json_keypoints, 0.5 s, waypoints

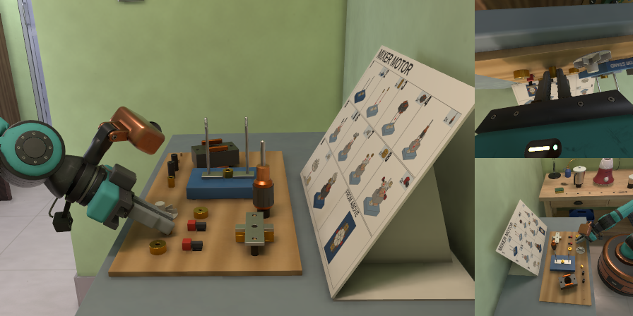R 606 147 29, 79 13 -60, -16 99 0, 13. Camera 691 -532 379, 5 94 -34, 100 -6 -3
{"arm": {"points": [511.4, 131.3, 100.7, 609.0, 130.9, 28.9, 603.6, 163.3, 29.0]}}

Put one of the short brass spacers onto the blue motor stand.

{"arm": {"points": [515.8, 138.7, 129.8, 611.6, 144.2, 56.9, 608.2, 164.4, 56.9]}}
